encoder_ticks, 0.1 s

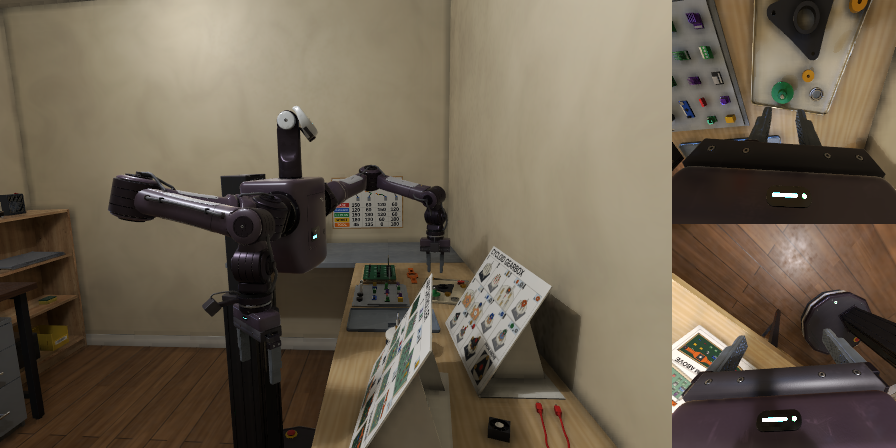R joints 70 137 -78 138 -78 8 -143, 161 -465 146, 0 0 -100, -84 55 0, 110. L joints 124 65 -135 96 -74 12 27, 464 408 124, 0 0 -100, 100 -1 0, 35. Torso joints 690. Base. Camera 536 -1143 545, -28 95 -15, 96 28 -3
2848,3606,1161,3621,1160,2143,420,110,3454,2787,512,3143,1201,2184,2356,35,690,0,0,2048

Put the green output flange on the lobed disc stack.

2848,3604,1162,3620,1159,2143,421,110,3426,2788,511,3140,1227,2171,2357,35,690,0,0,2048
